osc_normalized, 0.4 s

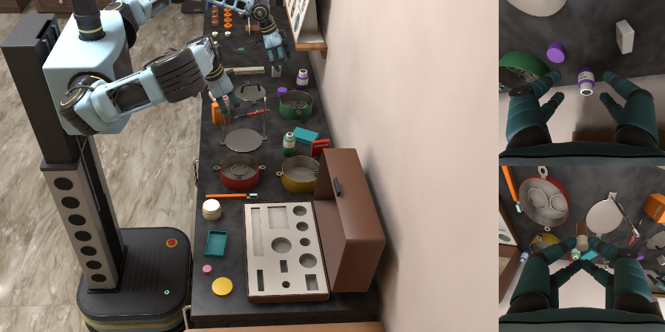R 412 6 202, 33 8 -94, -24 97 0, 12, tips 19 -13 130, 19 14 131, -19 6 128, -19 -5 127. L 613 435 111, 41 -10 -91, 22 98 0, 57, tips 19 37 131, 19 -37 131, -19 -36 131, -19 37 131. Base. Camera 417 -1136 1013, 3 74 -68, 100 -4 0

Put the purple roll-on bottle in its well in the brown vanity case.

[0.475, -0.321, -0.045, 0.018, 0.023, -0.180, 1.00, 0.000, 0.000, 0.000, 0.000, 0.000, 0.000, 0.000, 0.000, 0.000, 0.000, 0.000, 0.000, 0.093, -0.007, 0.028, -0.048, -0.418, 0.173, -0.04, 0.000, 0.000, 0.000, 0.000, 0.000, 0.000, 0.000, 0.000, 0.000, 0.000, 0.000, 0.000, 0.000, 0.000, 0.000]
